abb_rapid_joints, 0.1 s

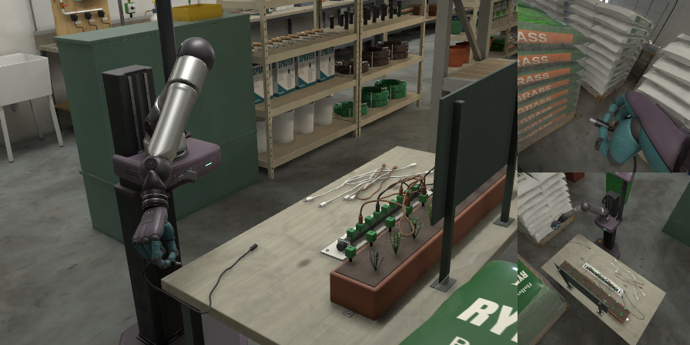R joints 12 46 -41 98 117 19 -67, 540 -399 205, 38 1 -92, 39 -91 15, 0, tips 18 36 105, 18 58 108, 7 45 63, -10 43 56, -22 42 50. Torso joints 738. Base. Camera 1399 -1027 845, -62 68 -38, 75 66 -6
MoveAbsJ [12.3,45.7,-40.7,98.0,116.5,18.7,-67.4], vmax, fine, tool0;
g_MoveTo 0.1;
Set_thumb [17.9,36.3,105.5];
Set_index [18.4,57.5,107.5];
Set_middle [6.6,45.1,62.8];
Set_ring [-10.0,43.1,55.8];
Set_little [-21.8,41.9,50.5];
Set_torso [737.6];
Set_base [0.0,0.0,0.0];

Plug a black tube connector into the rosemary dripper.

MoveAbsJ [9.2,43.2,-41.8,101.3,113.9,24.8,-75.6], vmax, fine, tool0;
g_MoveTo 0.0;
Set_thumb [20.4,51.9,95.3];
Set_index [22.3,41.4,96.8];
Set_middle [6.6,45.2,62.8];
Set_ring [-10.3,42.5,56.0];
Set_little [-21.2,41.5,50.8];
Set_base [0.0,0.2,0.0];
